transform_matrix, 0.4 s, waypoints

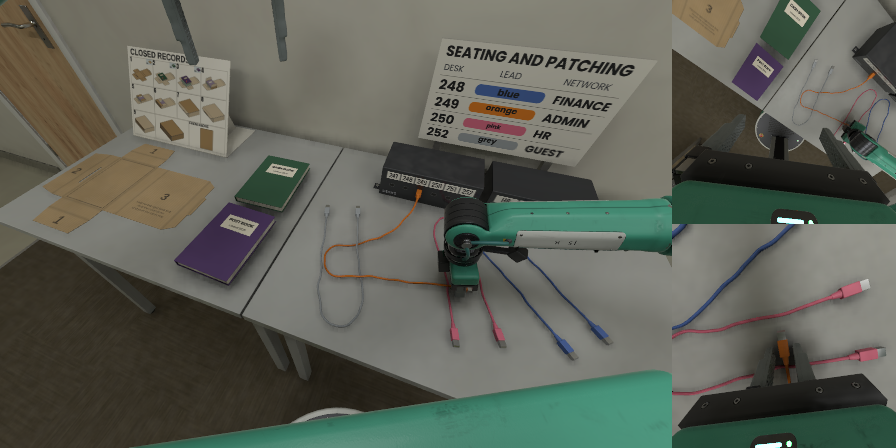R 412 -326 14, -7 -24 -97, -96 29 0, 27. L 573 69 453, 0 0 -100, 0 -100 0, 110. Base. Camera 133 -11 582, 66 -8 -75, -12 -99 0
right matrix: -0.276 -0.958 -0.074 0.412 -0.928 0.286 -0.239 -0.326 0.250 0.002 -0.968 0.014; gripper: 0.027
left matrix: 1.000 0.000 -0.002 0.573 0.000 -1.000 0.002 0.069 -0.002 -0.002 -1.000 0.453; gripper: 0.110
base: 0.000 0.000 0.000

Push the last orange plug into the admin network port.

right matrix: -0.276 -0.958 -0.074 0.412 -0.928 0.286 -0.238 -0.326 0.249 0.003 -0.968 0.013; gripper: 0.000
left matrix: 1.000 0.000 -0.001 0.574 0.000 -1.000 0.001 0.069 -0.001 -0.001 -1.000 0.453
